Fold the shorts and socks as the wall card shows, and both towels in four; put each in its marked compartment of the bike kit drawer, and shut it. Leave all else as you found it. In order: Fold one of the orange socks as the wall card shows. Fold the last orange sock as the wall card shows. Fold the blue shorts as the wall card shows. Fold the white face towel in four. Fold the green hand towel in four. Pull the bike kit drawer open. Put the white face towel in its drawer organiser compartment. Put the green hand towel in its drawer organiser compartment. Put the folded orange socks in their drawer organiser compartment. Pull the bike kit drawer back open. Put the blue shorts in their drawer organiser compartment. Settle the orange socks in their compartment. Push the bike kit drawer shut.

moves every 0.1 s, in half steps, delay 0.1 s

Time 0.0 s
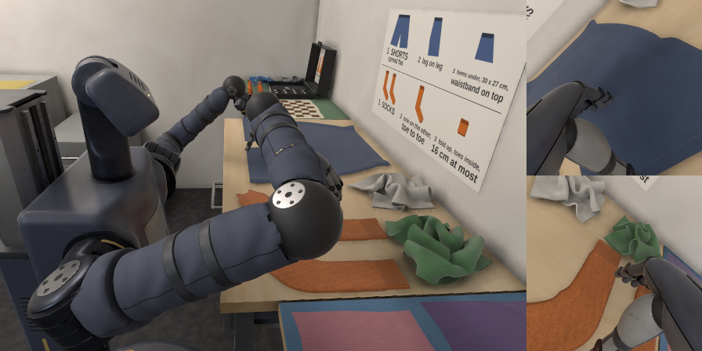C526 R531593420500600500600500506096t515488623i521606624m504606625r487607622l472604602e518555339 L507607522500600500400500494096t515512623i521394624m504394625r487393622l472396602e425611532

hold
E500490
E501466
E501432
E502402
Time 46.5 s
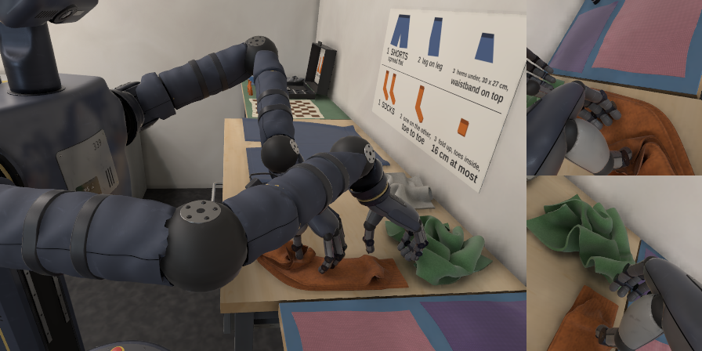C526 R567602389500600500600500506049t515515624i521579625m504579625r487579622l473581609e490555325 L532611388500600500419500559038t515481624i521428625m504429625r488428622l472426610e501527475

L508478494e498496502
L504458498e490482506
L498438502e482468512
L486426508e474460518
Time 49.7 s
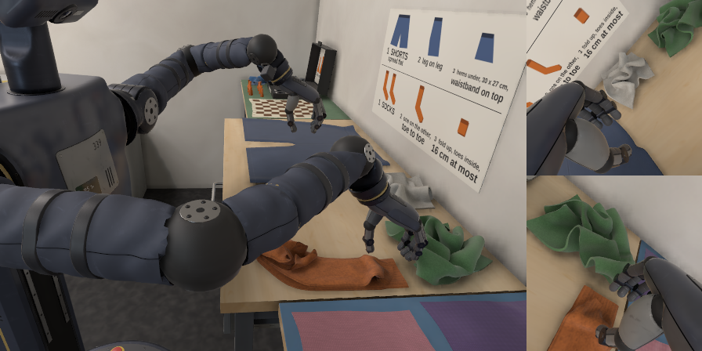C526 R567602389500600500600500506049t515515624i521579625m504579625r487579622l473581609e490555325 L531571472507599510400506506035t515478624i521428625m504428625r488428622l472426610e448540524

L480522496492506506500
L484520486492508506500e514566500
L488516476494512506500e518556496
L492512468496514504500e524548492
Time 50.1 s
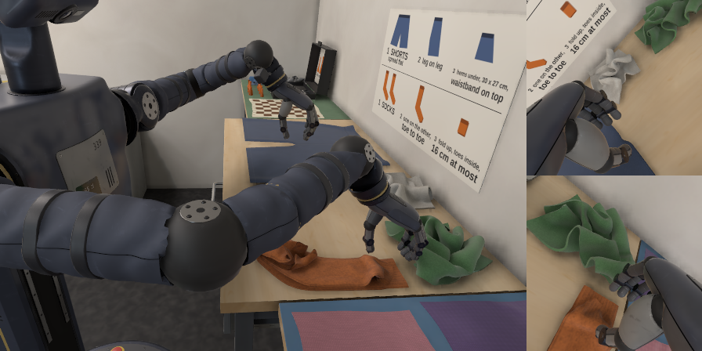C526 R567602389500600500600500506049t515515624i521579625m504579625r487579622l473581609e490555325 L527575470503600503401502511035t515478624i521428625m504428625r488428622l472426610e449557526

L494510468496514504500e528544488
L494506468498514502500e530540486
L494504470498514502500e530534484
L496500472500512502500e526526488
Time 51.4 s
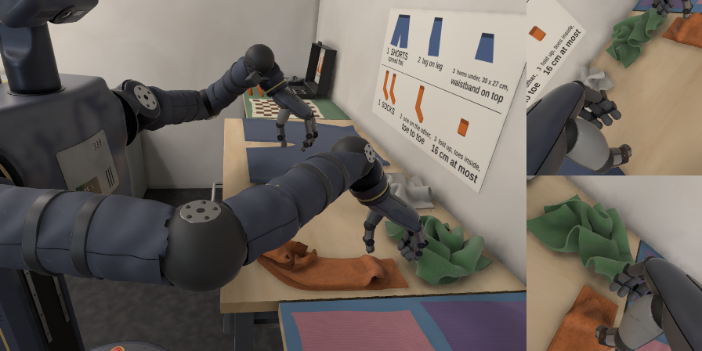C526 R568602389500600500600500506048t515515624i521579625m504578625r487579622l473581609e490555325 L525577459500600500404500528035t515478624i521428625m504428625r488428622l472426610e460571520

R510514502t500511500i500488500m500489500r500489500
R512516502t500506499i500498499m500499500r500496500l500497500
R512518502t500499500i500498500m500498500r500498500l500498500
R510518502t500502500i500498500
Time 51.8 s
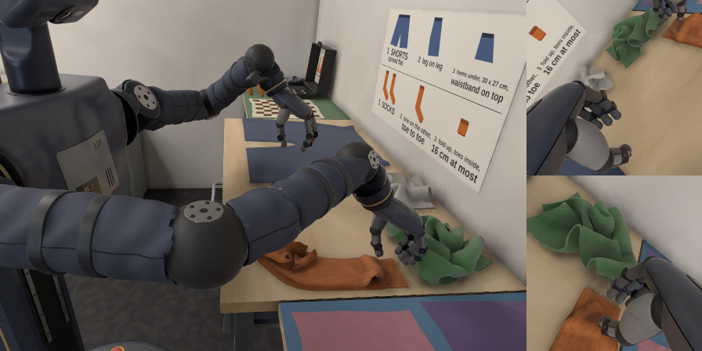C526 R570605389500600500600500506026t515527624i521568625m504569625r487568622l472570609e490557327 L525577459500600500404500528035t515478624i521428625m504428625r488428622l472426610e460571520

R506520502t501511497i500491498m500495499
R504520500t500500501i501500500m499500500
R502520500t500507498i500497499m500498499
R500520500t499494502i500504502m500501501
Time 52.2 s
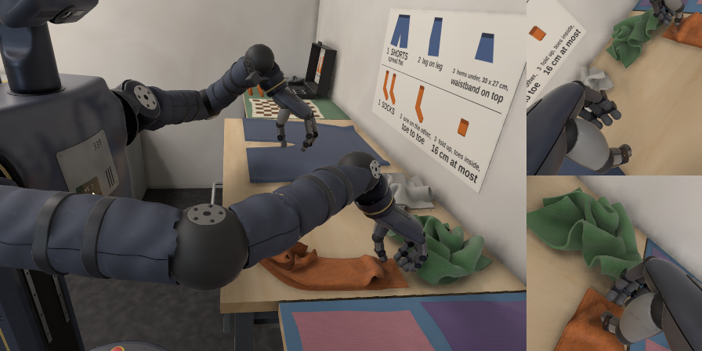C526 R571609389500600500600500506019t516531623i521564624m504566625r487567622l472568609e490559329 L525577459500600500404500528035t515478624i521428625m504428625r488428622l472426610e460571520

R500518500t500503499i500499500m500499500
R500516500t500495502i500502501m500500501
R500514500t500497501
R500510498
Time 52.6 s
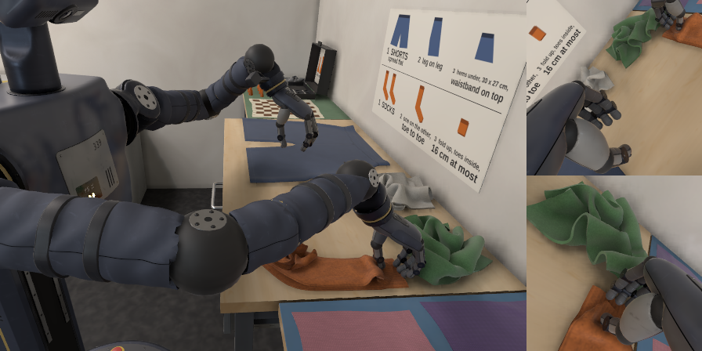C526 R571613390500600500600500506020t515530624i521565625m504566625r487567622l472568609e490561330 L525577459500600500404500528035t515478624i521428625m504428625r488428622l472426610e460571520

hold
R498504498
L500500500
Rt499497500
L500500500
Rt500503501i500495500m500495500r500494500l500495500
R496504500t500503501
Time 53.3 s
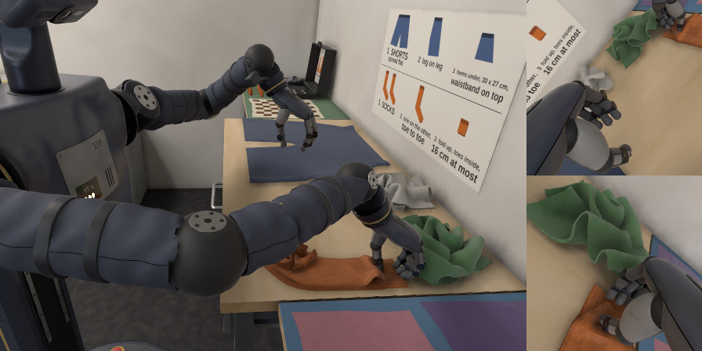C526 R571614390500600500600500506021t515529624i521565625m504565625r487567622l472568609e490561330 L525577459500600500404500528035t515478624i521428625m504428625r488428622l472426610e460571520

R494504498i500494500m500495500r500494500l500495500
R494504498t500505500i500494500m500495500r500494500l500495500
R494504498t500505500i500494500m500495500r500494500l500495500
R494504498t500505500i500494500m500494500r500494500l500495500
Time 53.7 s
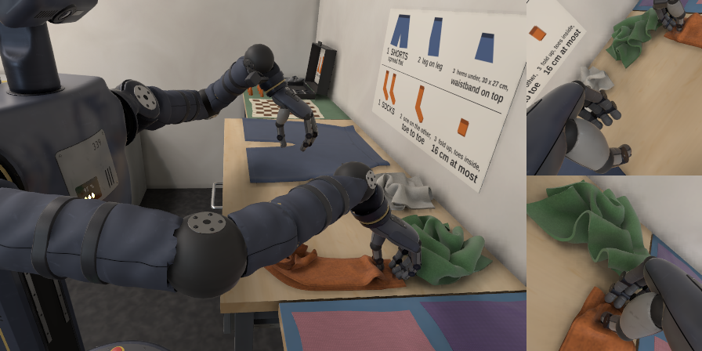C526 R570614390500600500600500506011t515534625i521559626m504560626r487559622l472562609e490561329 L525577459500600500404500528035t515478624i521428625m504428625r488428622l472426610e460571520

R494504498t500505500i500493500m500494500r500494500l500495500
R494504498t500505500i500493499m500494500r500494500l500495500
Rt500505500i500492498m500494499r500494499l500495500
R498506498t500507499m500493499r500495499l501495500
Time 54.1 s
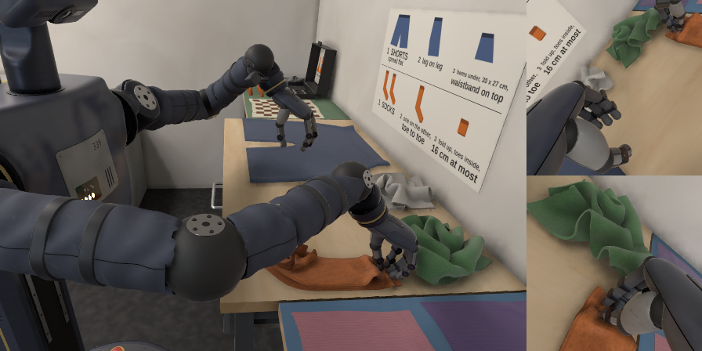C526 R569614390500600500600500506000t515538625i521553626m504554626r487552622l472555609e490561327 L525577459500600500404500528035t515478624i521428625m504428625r488428622l472426610e460571520

Rt500507498i499495498m500497498l501495500
Rt502518493i498489496m501494497
Rt503529487i498482493m501491495
Rt504533484i498480491m501490495
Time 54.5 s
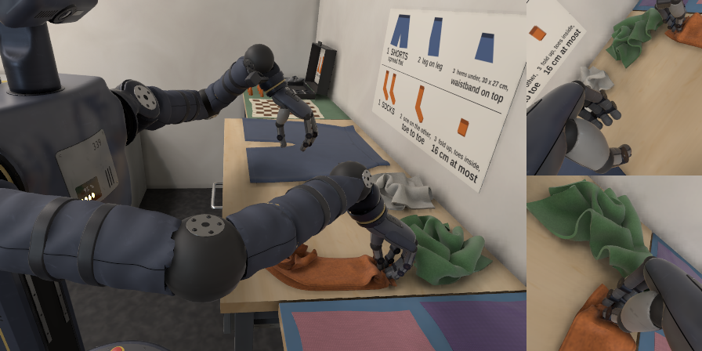C526 R569614389500600500600500506000t515540625i521553626m504551626r487547621l473550609e490561327 L525577459500600500404500528035t515478624i521428625m504428625r488428622l472426610e460571520

Ri499480491
hold
Rt505530485
hold
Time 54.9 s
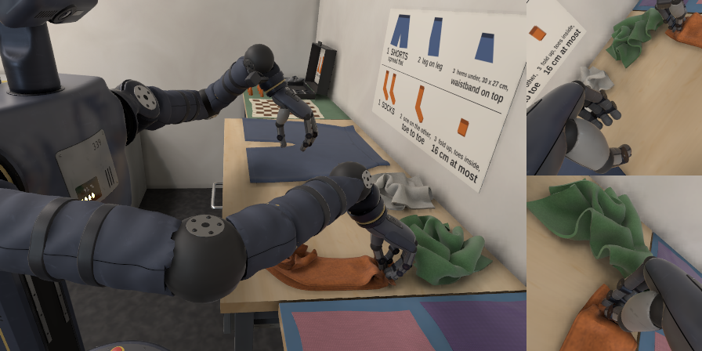C526 R569614389500600500600500506000t514543624i523550626m503551626r487547621l473549609e490561327 L525577459500600500404500528035t515478624i521428625m504428625r488428622l472426610e460571520

Rm502490495
R500500500
R498492500
R494482500500498498500
R488468500500500494500
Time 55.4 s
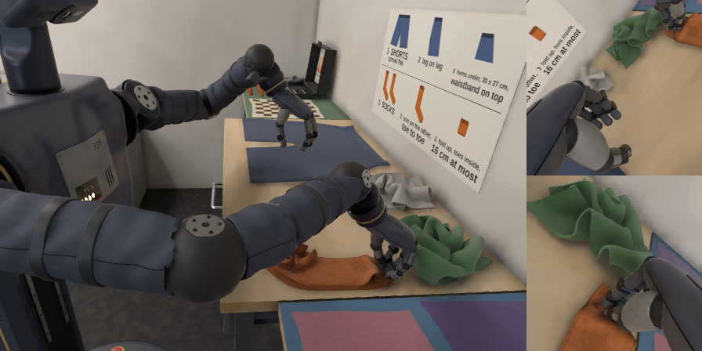C526 R568613389500600500600500506000t514543624i523550626m506551626r487547621l473549609e490561327 L525577459500600500404500528035t515478624i521428625m504428625r488428622l472426610e460571520

R484462498500502492500
R480462500500504492500
R478462502502506492500
R474464502500508494500
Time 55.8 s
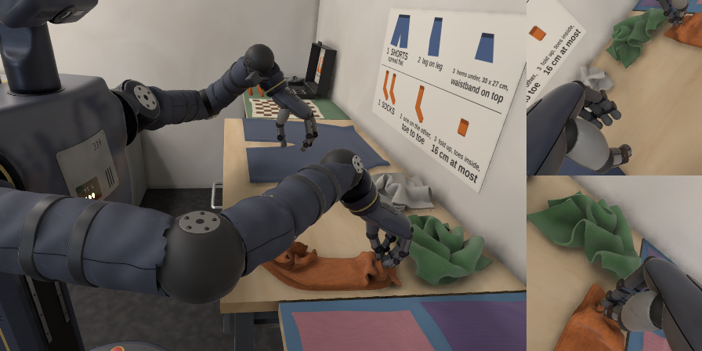C526 R565606389506600500600495505000t514543624i523550626m506551626r487547621l473549609e490557323 L525577459500600500404500528035t515478624i521428625m504428625r488428622l472426610e460571520

R470466504500508494500
R468470504500508492500
R466474504500510492500
R466478504500510492500
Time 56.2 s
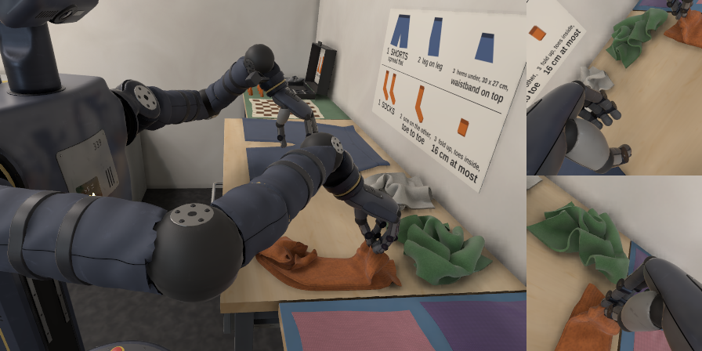C526 R559598390511599500599489499000t514543624i523550626m506551626r487547621l473549609e489553319 L525577459500600500404500528035t515478624i521428625m504428625r488428622l472426610e460571520

R464482504500508490500
R462482502498508490500e498494492
R462484504498510490500e500496500
R462490506500508490500e500498500
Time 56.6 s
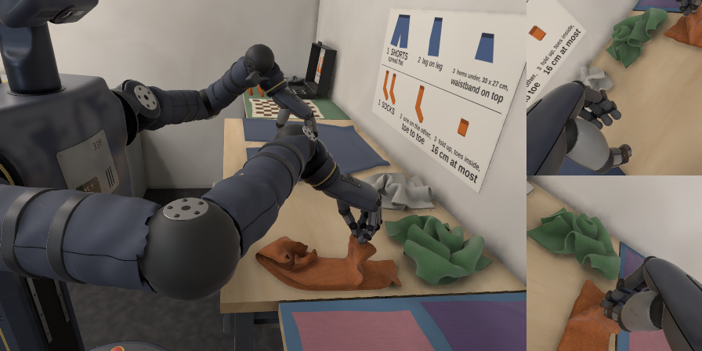C526 R552594391519598498598481492000t514543624i523550626m506551626r487547621l473549609e489550317 L525577459500600500404500528035t515478624i521428625m504428625r488428622l472426610e460571520

R466494504500506492500
R474496502498506496500
R482496502498504496500
R492498502500502498500
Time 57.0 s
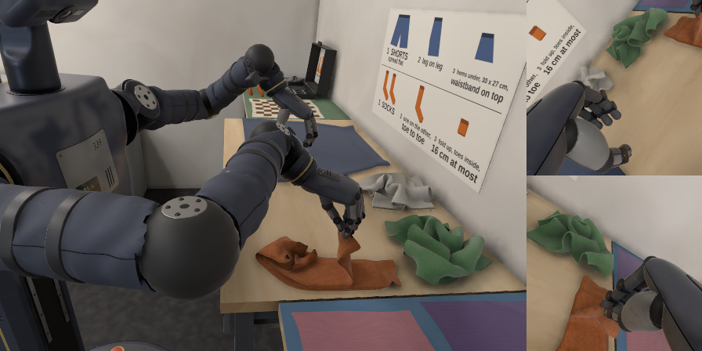C526 R545592392525597497596475487000t514543624i523550626m506551626r487547621l473549609e489550318 L525577459500600500404500528035t515478624i521428625m504428625r488428622l472426610e460571520

R498500500
hold
hold
hold
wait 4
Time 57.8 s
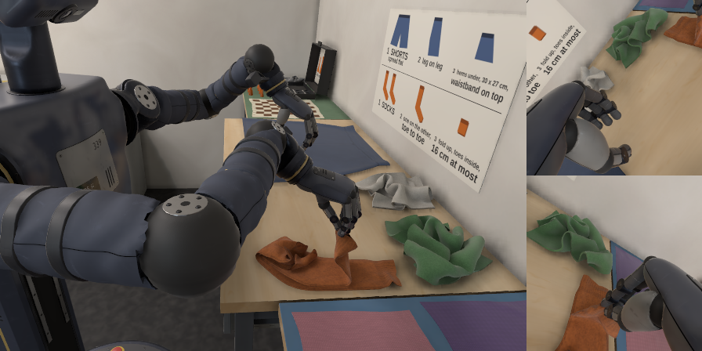C526 R544592392525597496596474486000t514543624i523550626m506551626r487547621l473549609e489550318 L525577459500600500404500528035t515478624i521428625m504428625r488428622l472426610e460571520

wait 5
R490500500500502498500
R480502502500504496500
R468504504498506496500
R460508506498508496500
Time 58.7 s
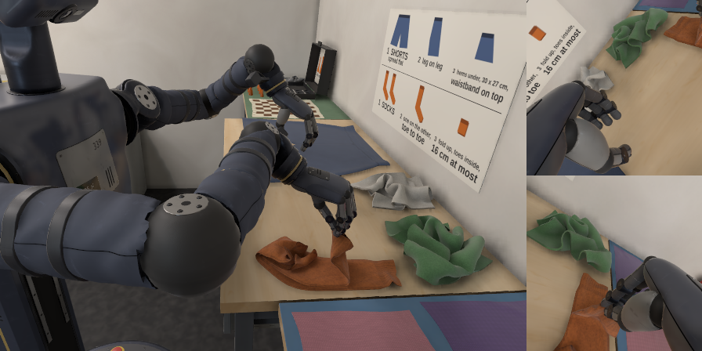C526 R541592392527596496595473484000t514543624i523550626m506551626r487547621l473549609e489550318 L525577459500600500404500528035t515478624i521428625m504428625r488428622l472426610e460571520

R458510506498508494500
R460512506498508494500e502492514
R462514506498508494500e502482522
R462516504498508494500e500470524
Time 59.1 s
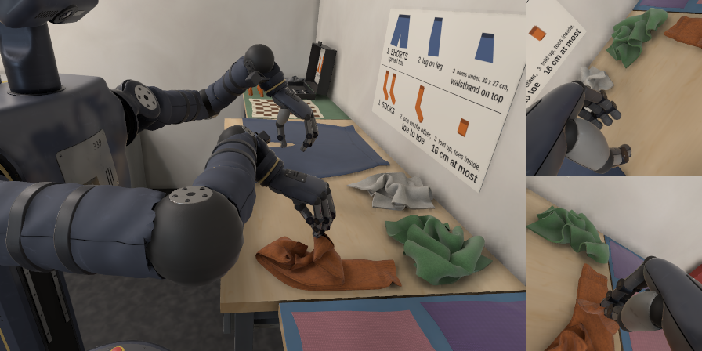C526 R531595394532595492592468479000t514543624i523550626m506551626r487547621l473549609e489548322 L525577459500600500404500528035t515478624i521428625m504428625r488428622l472426610e460571520

R464518506498508492500e500470528
R466520504498508492500e502492530
R466524504498508492500e506526522
R468530504498506492500e506548522
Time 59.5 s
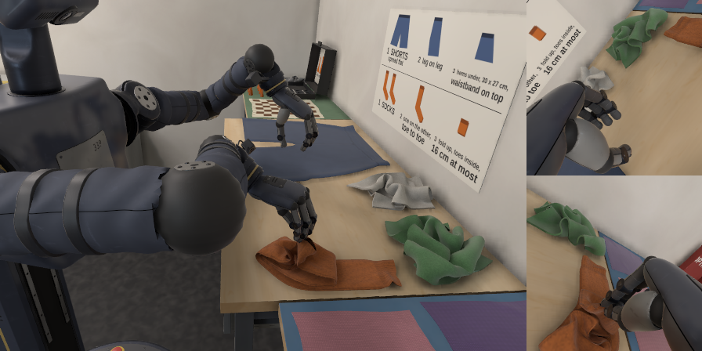C526 R525598395536593490589462474000t514543624i523550626m506551626r487547621l473549609e489545327 L525577459500600500404500528035t515478624i521428625m504428625r488428622l472426610e460571520

R470532504498506494500e504556518 Le500504500
R472530504498504496500e500550518
R474528504498502498500e500542514
R478526504e500530508
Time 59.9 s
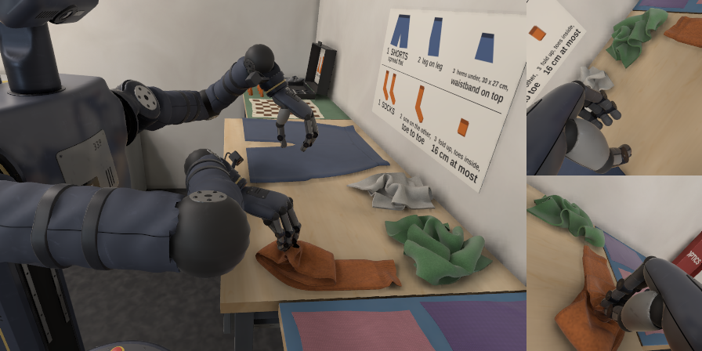C526 R518605395540591487586458472000t514543624i523550626m506551626r487547621l473549609e490555330 L525577459500600500404500528035t515478624i521428625m504428625r488428622l472426610e460571520

R484522502e498528508
R490516500e498524504
R496508500
hold
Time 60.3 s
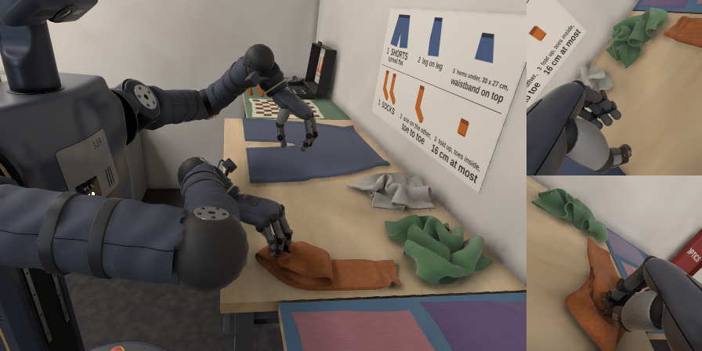C526 R515609396540591487586458472000t514543624i523550626m506551626r487547621l473549609e490562332 L525577459500600500404500528035t515478624i521428625m504428625r488428622l472426610e460571520

hold
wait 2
R496496498500500502500
R490492496502498504500
R486488494504496508500
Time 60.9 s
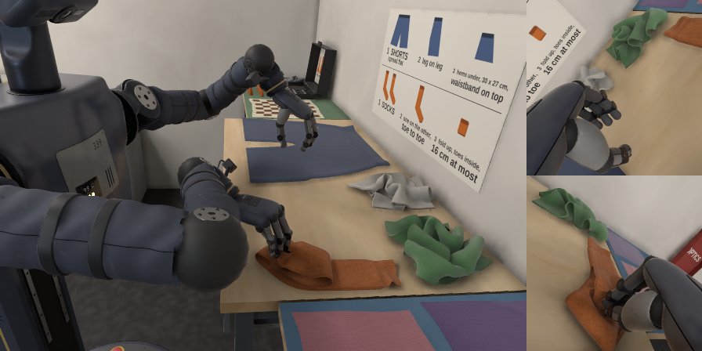C526 R515609396539591487587459472000t514543624i523550626m506551626r487547621l473549609e490562332 L525577459500600500404500528035t515478624i521428625m504428625r488428622l472426610e460571520

R484486494504496512500
R480492494502494512500
R480498494502494512500e500486484
R480500494504494512500e500480482
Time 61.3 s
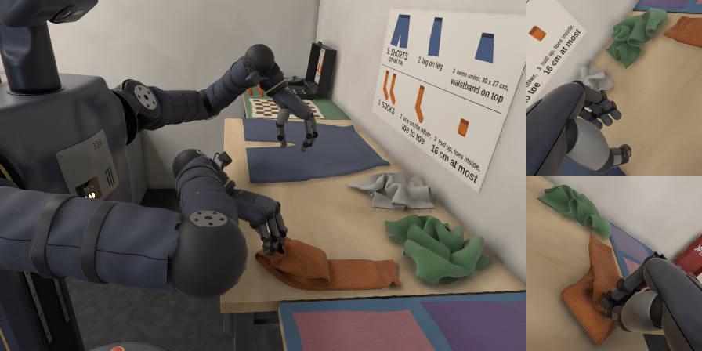C526 R511607395533594490590466474000t514544624i523550626m506551626r487547621l473549609e490561328 L525577459500600500404500528035t515478624i521428625m504428625r488428622l472426610e460571520

R480500494504494512500e498486486
R480504494502494512500e498490488
R482508494502496512500e500486486
R486508496502496508500e500486490
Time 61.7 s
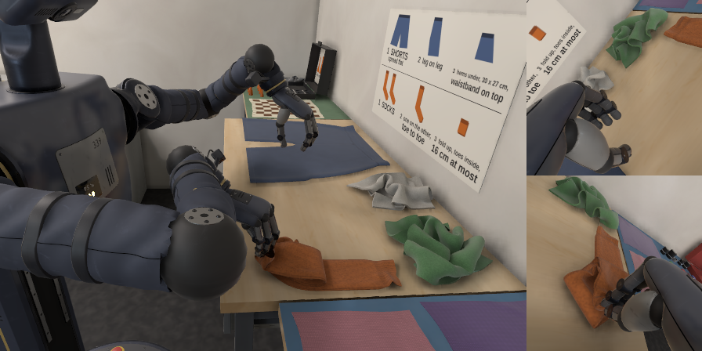C526 R506608394524597494594476478000t514544624i523550626m506552626r487547621l473549609e490557324 L525577459500600500404500528035t515478624i521428625m504428625r488428622l472426610e460571520

R490506496502498506500e500486494
hold
hold
hold
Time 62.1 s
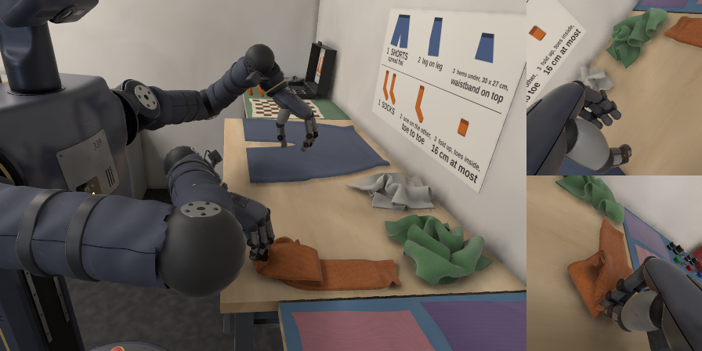C526 R504609393520598496596479479000t515544624i523550626m506552626r487547621l473549609e490555323 L525577459500600500404500528035t515478624i521428625m504428625r488428622l472426610e460571520

R500500500
hold
R500502500t504527487i496484493m499490495r500501501l499501500
R498508500t502512494i498495497m499499497r500508501l498508501e500492504
R498512500t501492499i498510500m499510499r500513501l498516501e500488508
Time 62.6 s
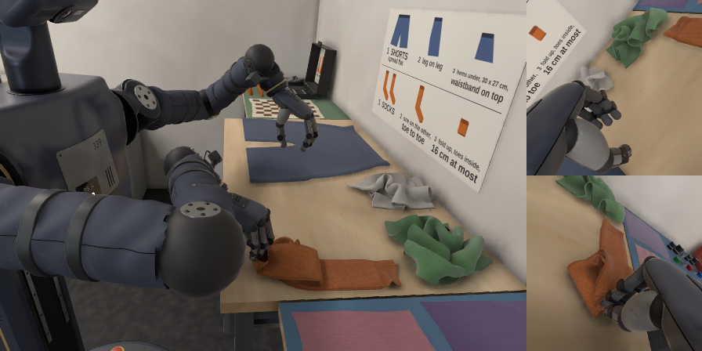C526 R504609393520598496596479479000t514544624i523550626m505552627r487547622l472550609e490555323 L525577459500600500404500528035t515478624i521428625m504428625r488428622l472426610e460571520

R498510500t501481501i498518501m500514500r500520500l500517500e500484508
R496506500t502479501i498518500m500512499r500516500e500482508
R494502500t501485501i499513499m500509500r500508499l501507499e500482506
R492500502t500496500i500504499r500503500l501505500e500482508
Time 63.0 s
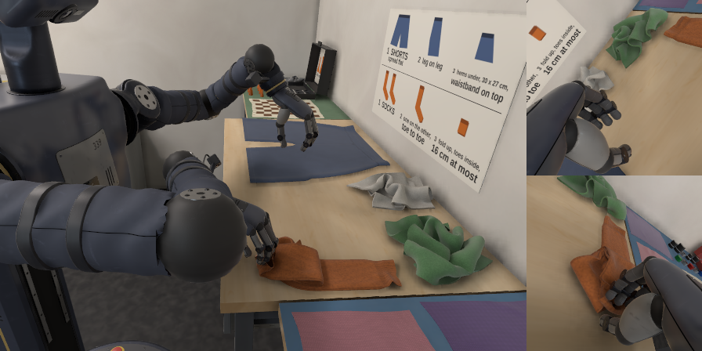C526 R504611393520598496595479479025t515526624i521567626m504565625r487568622l472567610e490552325 L525577459500600500404500528035t515478624i521428625m504428625r488428622l472426610e460571520

R492498502m500502500r500501500l501503500e500480508
R492492502e500476506
R492482500e498470504
R494470500e494458508
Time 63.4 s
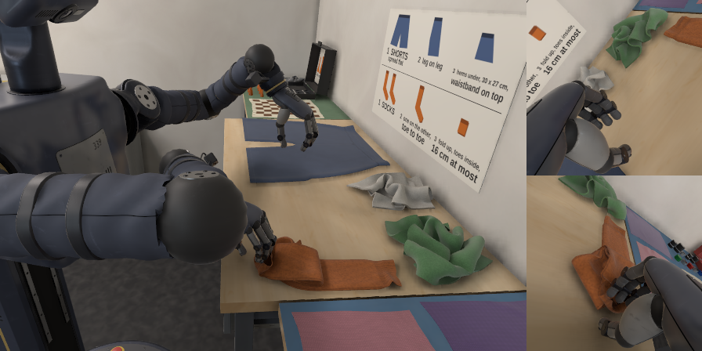C526 R502610394520598496596479479029t515525624i521569625m504568625r487569622l473571609e490547326 L525577459500600500404500528035t515478624i521428625m504428625r488428622l472426610e460571520

R498454502e492450502
R502452502
R502474500
R500492498
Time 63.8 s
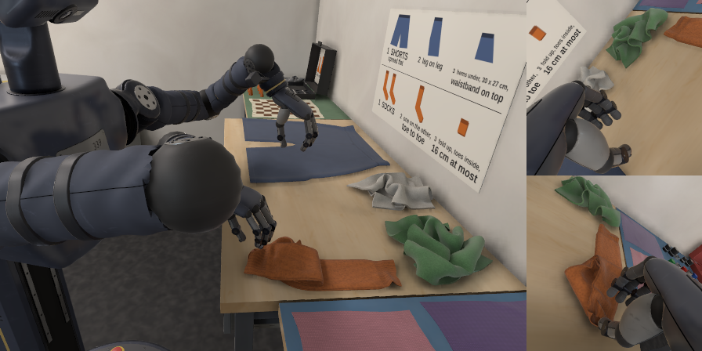C526 R502601394520598496596479479029t515525624i521569625m504568625r487569622l473571609e488538327 L525577459500600500404500528035t515478624i521428625m504428625r488428622l472426610e460571520

hold
R500500500
hold
R502500500500498500500
R516482496500496504500
R534460490502494510500
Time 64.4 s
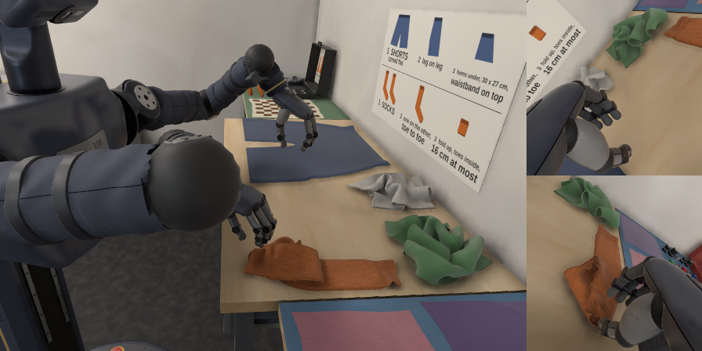C526 R502601394520598496596479479029t515525624i521569625m504568625r487569622l473571609e488538326 L525577459500600500404500528035t515478624i521428625m504428625r488428622l472426610e460571520

R544448488502492514500
R546448488502490514500
R530464492502492508500
hold
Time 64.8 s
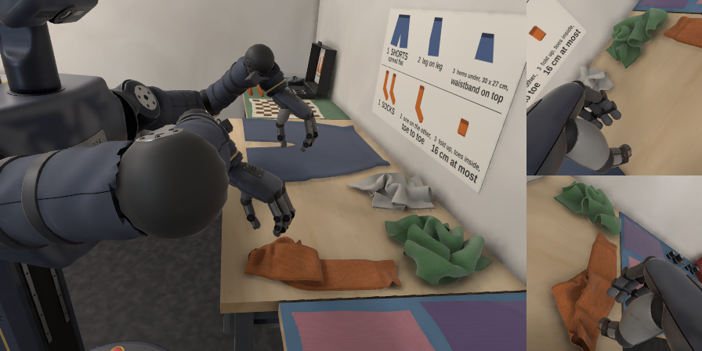C526 R510592392511599498598489485029t515525624i521569625m504568625r487569622l473571609e485533317 L525577459500600500404500528035t515478624i521428625m504428625r488428622l472426610e460571520

R502498500
hold
R502500500
R518500498500500502500
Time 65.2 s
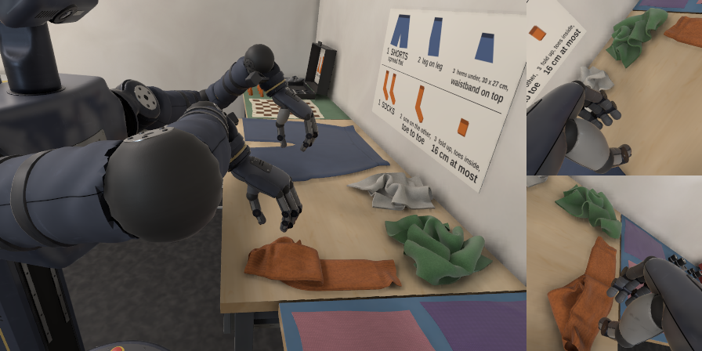C526 R511590391510599498598489486029t515525624i521569625m504568625r487569622l473571609e485532315 L525577459500600500404500528035t515478624i521428625m504428625r488428622l472426610e460571520

R540502496500496502500
R568504494500492504500
R590504492502492504500
R598508492502490504500
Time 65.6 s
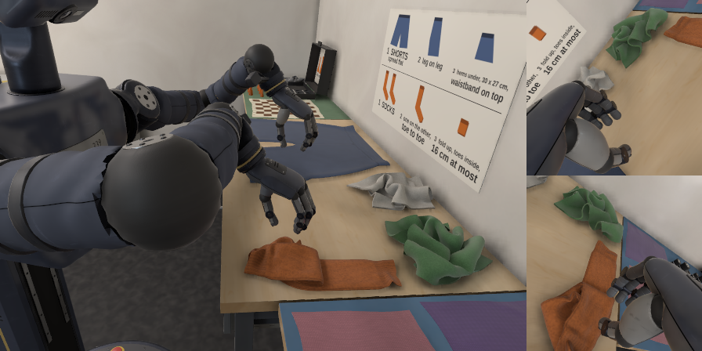C526 R522590391508600498599492490029t515525624i521569625m504568625r487569622l473571609e485535313 L525577459500600500404500528035t515478624i521428625m504428625r488428622l472426610e460571520

R598510492500490504500
R596512494500490504500
R594514498502490504500
R592524498502490504500
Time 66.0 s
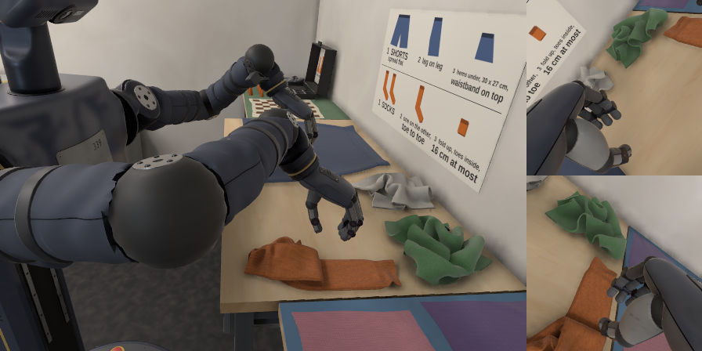C526 R544593389504600499600496497029t515525624i521569625m504568625r487569622l473571609e487540315 L525577459500600500404500528035t515478624i521428625m504428625r488428622l472426610e460571520

R588532500500490502500
R580542500500492502500
R570548502500494502500
R554542502500494500500
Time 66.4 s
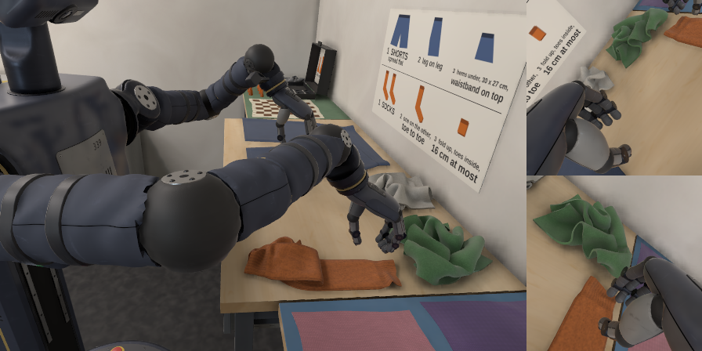C526 R560599389501600500600499503029t515525624i521569625m504568625r487569622l473571609e489545321 L525577459500600500404500528035t515478624i521428625m504428625r488428622l472426610e460571520

R538532502502496500500
R522518502502498500500
R508506500
R500500500
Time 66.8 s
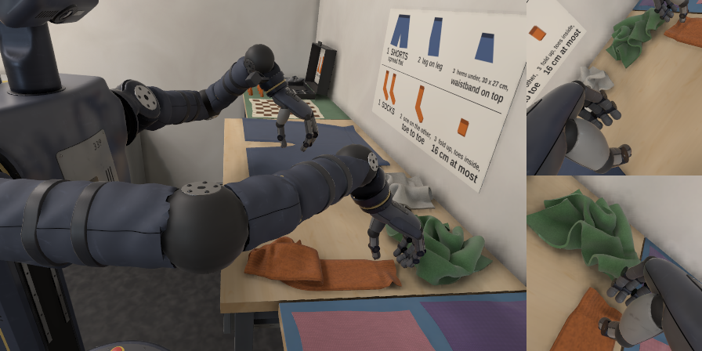C526 R569606389499600500600501506029t515525624i521569625m504568625r487569622l473571609e490551327 L525577459500600500404500528035t515478624i521428625m504428625r488428622l472426610e460571520

hold
R498500500
R486492500
R468480500500502500500
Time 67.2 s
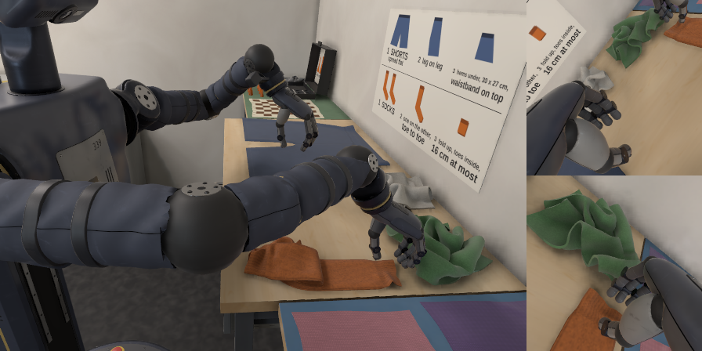C526 R569606389500600500600500506029t515525624i521569625m504568625r487569622l473571609e490551327 L525577459500600500404500528035t515478624i521428625m504428625r488428622l472426610e460571520

R446468500500504500500
R426462502500506500500
R416464500500508500500
R414472500500508500500
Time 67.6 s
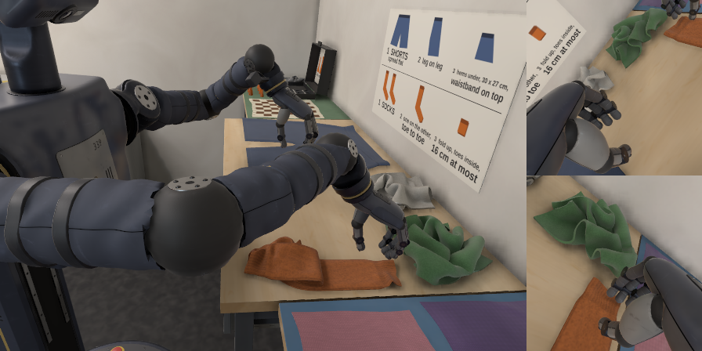C526 R558600389500600500600500504029t515525624i521569625m504568625r487569622l473571609e489545320 L525577459500600500404500528035t515478624i521428625m504428625r488428622l472426610e460571520

R412484500498508502500
R408494500498508502500
R404500500500508502500
R400504500500510502500
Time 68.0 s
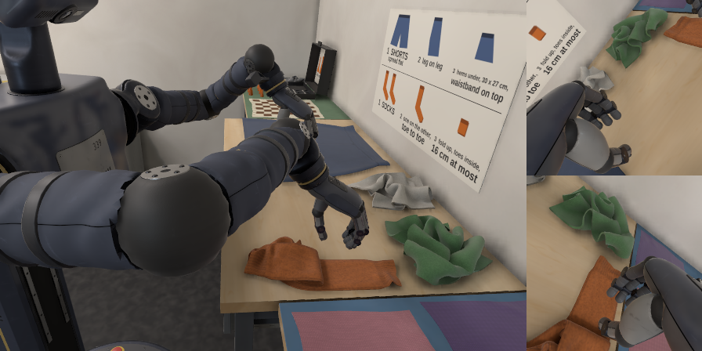C526 R539596389501600500600499497029t515525624i521569625m504568625r487569622l473571609e486540314 L525577459500600500404500528035t515478624i521428625m504428625r488428622l472426610e460571520

R400506500500510502500
R402508500500510502500
R412508502500510502500e502502506
R422512502498508502500
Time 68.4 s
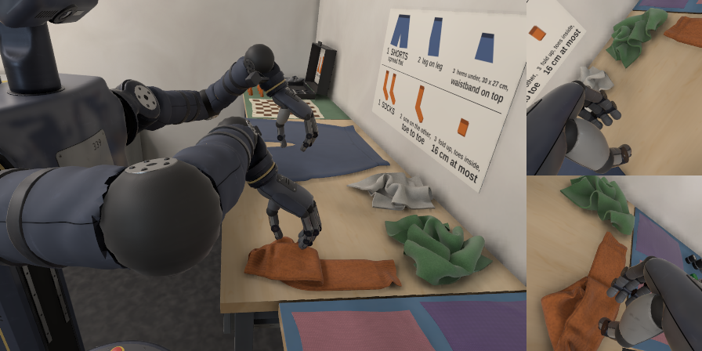C526 R517597389501600500599499490029t515525624i521569625m504568625r487569622l473571609e485537311 L525577459500600500404500528035t515478624i521428625m504428625r488428622l472426610e460571520

R438528502498506502500
R456544502
R472548502
R482542502
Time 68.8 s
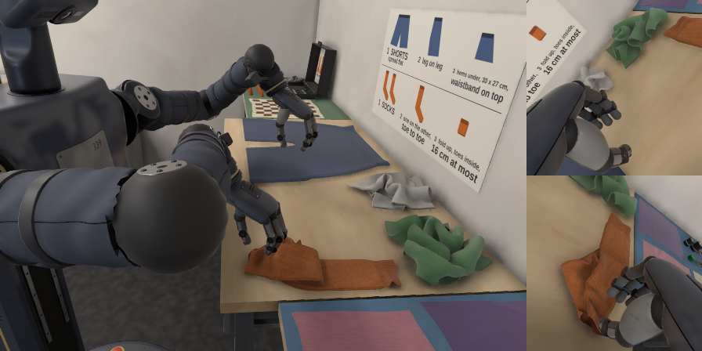C526 R504603390501600500599499486029t515525624i521569625m504568625r487569622l473571609e486540314 L525577459500600500404500528035t515478624i521428625m504428625r488428622l472426610e460571520

R488528502
hold
hold
hold
